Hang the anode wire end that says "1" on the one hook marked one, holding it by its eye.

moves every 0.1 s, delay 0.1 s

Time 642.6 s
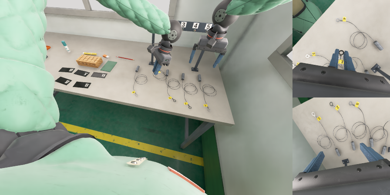C552 R575586371500600500406500534110e630458282 L513600373471596495472497596016e414493372

L500484505500518505500e506511506
L500484505500519505500e506511506
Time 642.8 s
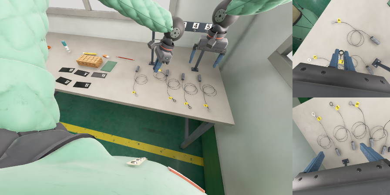C552 R575586371500600500406500534110e630458282 L513597374468595498486498599016e414494373

L501484504500519505500e506510506
L501483505500519505500e506508505
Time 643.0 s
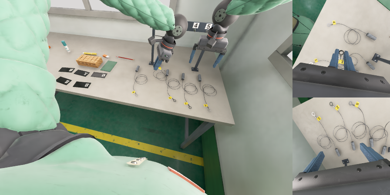C552 R575586371500600500406500534110e630458282 L513593376464593502499497600016e415495374

L501483505501518505500e506508505
L500483506501518505500e506507504
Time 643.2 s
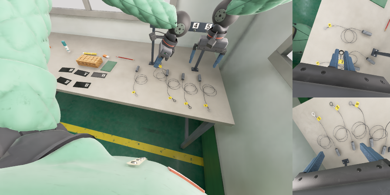C552 R575586371500600500406500534110e630458282 L513590377462592507513498599016e415496374

L501482506502519506500e505505504
L501482506502519506500e505504503
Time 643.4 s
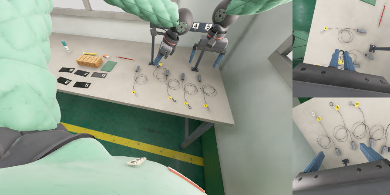C552 R575586371500600500406500534110e630458282 L513587378460591513526498596016e415497375

L501481507502519505500e504500501
L501482507502518505500e502498500
